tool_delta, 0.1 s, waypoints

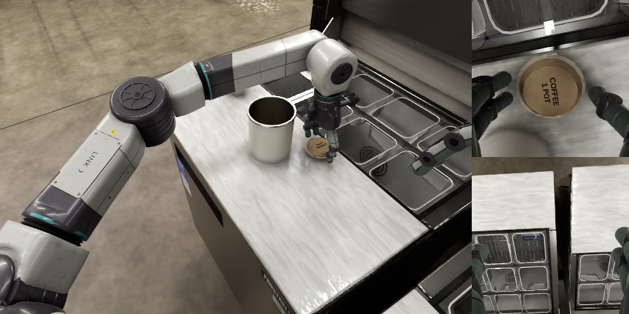R 219 234 142, 0 100 0, -51 0 86, 126, tips 0 -75 146, 12 74 147, -12 74 147. L 188 563 558, 6 100 5, 29 3 -96, 79, tips 0 48 145, 12 -47 147, -12 -47 147. Camera 599, -4 73 68, 100 5 0

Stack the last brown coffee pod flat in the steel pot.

R501499499500500500500 L499500508500500504478t500487500i500512500m500512500
